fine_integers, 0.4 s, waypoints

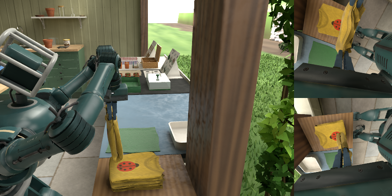R 366 -67 1098, -1 14 -99, -99 -13 0, 5. L 347 67 1099, 3 -13 -99, -99 -13 -1, 6. Base. Camera 419 -895 1454, 9 94 -33, 100 -9 -1
36556,-6696,109760,-22853,20106,1558,453,34701,6687,109905,23025,-20142,1591,621,0,0,0

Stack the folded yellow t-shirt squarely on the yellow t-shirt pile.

36577,-6722,109754,-22869,20105,1570,0,34721,6672,109909,23025,-20132,1573,425,-211,-2699,-2
